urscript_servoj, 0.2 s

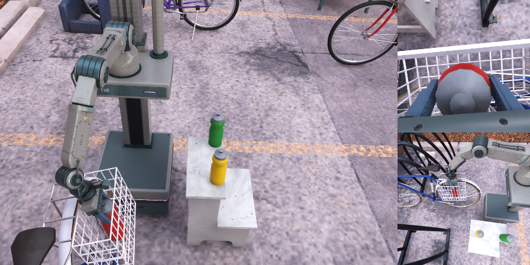R joints 3 75 -7 64 -140 -54 -129, 683 26 709, -5 43 -90, 99 10 0, 71. Torso joints 533. Camera 1394 299 1787, -73 4 -68, 0 100 6
servoj([0.0442, 1.3064, -0.1252, 1.1141, -2.4351, -0.9506, -2.2446])
rq_move(90)
set_torso([0.533])

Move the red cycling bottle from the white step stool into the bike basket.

servoj([0.0431, 1.3177, -0.1241, 1.1068, -2.4329, -0.9455, -2.2455])
rq_move(99)
